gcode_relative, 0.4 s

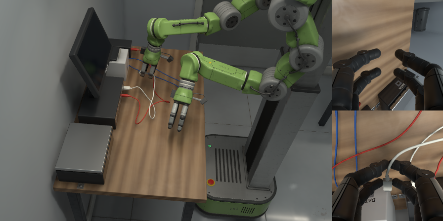R 520 -17 84, 15 -5 -99, 18 98 -2, 0, tips 19 -4 146, 18 9 146, -18 14 147, -18 -15 147. L 383 297 100, 18 69 -71, 9 70 71, 22, tips 18 19 147, 18 -19 146, -18 -19 146, -18 19 146. Base. Camera 419 1145 1086, 0 -69 -73, -100 -7 6

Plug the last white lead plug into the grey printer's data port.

T1 G91 G1 X19.9 Y-67.8 Z-38.9 A0.9 B0.2 C10.5 S0.0
T2 G91 G1 X35.3 Y15.5 Z5.1 A-23.0 B4.1 C3.4 S21.8
